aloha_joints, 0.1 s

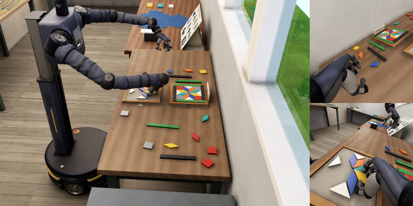R joints 59 18 -58 48 99 -89 -62, 546 -96 20, -39 2 -92, -1 100 3, 15, tips 17 25 107, 17 66 108, 6 44 66, -10 42 58, -22 41 53. L joints 57 58 -59 82 89 -49 5, 621 302 113, -5 -33 -94, -96 26 -4, 19, tips 17 -23 106, 17 -70 108, 6 -44 74, -10 -40 66, -22 -39 59. Torso joints 732. Base. Camera 689 -1705 1095, -5 81 -58, 100 6 0
[0.996, 1.006, -1.027, 1.436, 1.559, -0.864, 0.083, 0.20, 0.017, -0.023, 0.106, 0.017, -0.070, 0.108, 0.006, -0.044, 0.074, -0.010, -0.040, 0.066, -0.022, -0.039, 0.059, 1.023, 0.317, -1.013, 0.843, 1.721, -1.551, -1.087, 0.16, 0.017, 0.025, 0.107, 0.017, 0.066, 0.108, 0.006, 0.044, 0.066, -0.010, 0.042, 0.058, -0.022, 0.041, 0.053, 0.732, 0.000, 0.000, 0.000]

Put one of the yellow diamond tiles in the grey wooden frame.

[0.996, 1.006, -1.027, 1.436, 1.559, -0.864, 0.083, 0.20, 0.017, -0.023, 0.107, 0.017, -0.070, 0.108, 0.006, -0.044, 0.074, -0.010, -0.040, 0.066, -0.021, -0.039, 0.059, 1.014, 0.328, -1.011, 0.873, 1.720, -1.545, -1.071, 0.00, 0.017, 0.028, 0.106, 0.018, 0.061, 0.106, 0.006, 0.044, 0.066, -0.010, 0.042, 0.058, -0.022, 0.041, 0.053, 0.732, 0.000, 0.000, 0.000]
